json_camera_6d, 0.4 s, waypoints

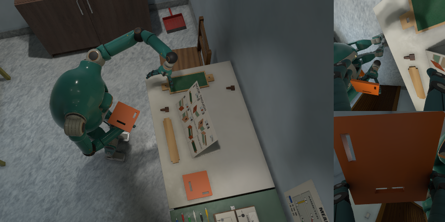R -292 61 1821, 11 -20 -97, -91 -42 -2, 126, tips 0 -88 137, 12 86 139, -12 86 139. L -48 -196 1863, -33 54 78, 92 36 14, 126, tips 0 88 137, 12 -87 139, -12 -87 139. Base. Camera 1827, -6 -43 -90
{"right": {"position": [-0.292, 0.061, 1.821], "rotation": [0.408, -0.884, 0.229, -0.906, -0.423, -0.017], "gripper": 0.126, "thumb": [0.000, -0.088, 0.137], "index": [0.012, 0.086, 0.139], "middle": [-0.012, 0.086, 0.139]}, "left": {"position": [-0.048, -0.196, 1.863], "rotation": [0.205, -0.763, 0.614, 0.921, 0.363, 0.144], "gripper": 0.126, "thumb": [0.000, 0.088, 0.137], "index": [0.012, -0.087, 0.139], "middle": [-0.012, -0.087, 0.139]}, "base": [0.000, 0.000, 0.000]}

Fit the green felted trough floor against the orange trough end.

{"right": {"position": [-0.269, 0.035, 1.849], "rotation": [0.031, -0.977, 0.210, -0.921, -0.110, -0.373], "gripper": 0.126, "thumb": [0.000, -0.064, 0.147], "index": [0.012, 0.064, 0.148], "middle": [-0.012, 0.065, 0.148]}, "left": {"position": [-0.040, -0.203, 1.886], "rotation": [0.391, -0.749, 0.534, 0.893, 0.450, -0.023], "gripper": 0.126, "thumb": [0.000, 0.088, 0.137], "index": [0.012, -0.087, 0.139], "middle": [-0.012, -0.087, 0.139]}, "base": [0.000, 0.000, 0.000]}
